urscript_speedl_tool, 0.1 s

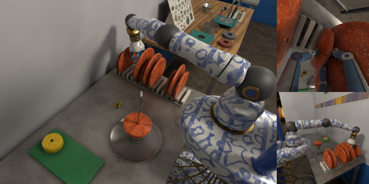R 55 648 882, 24 96 -15, 81 -28 -52, 25, tips 0 -21 147, 18 10 147, -18 10 147. Base. Camera 767, 5 71 70, 100 -7 0

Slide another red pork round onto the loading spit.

speedl(in_tool([0.000, -0.003, 0.010, 0.00, 0.00, 0.00]), a=5)
rq_move(209)
set_thumb([0.000, 0.000, 0.000])
set_index([0.000, 0.000, 0.000])
set_middle([0.000, 0.000, 0.000])
set_base([0.000, 0.000, 0.00])
